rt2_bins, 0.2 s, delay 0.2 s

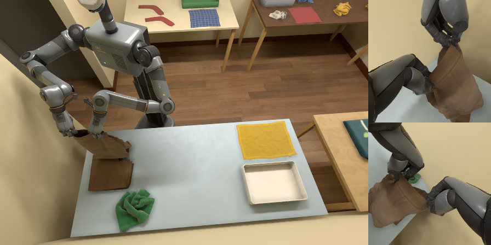R 569 -14 474, 8 -16 -98, 71 70 -5, 0, tips 16 46 120, 24 54 124, 6 54 123, -13 50 121. L 521 83 425, 7 -15 -99, -99 -16 -5, 1, tips 14 -35 124, 24 -51 125, 6 -54 127, -13 -48 121. Base. Camera 720 690 1329, -43 -18 -88, -37 93 0

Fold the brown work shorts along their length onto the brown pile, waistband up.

0 144 131 121 133 124 130 255 128 128 128 128 128 128 128 128 128 128 128 128 143 132 122 133 124 127 255 128 128 128 128 128 128 128 128 128 128 128 128 128 128 128
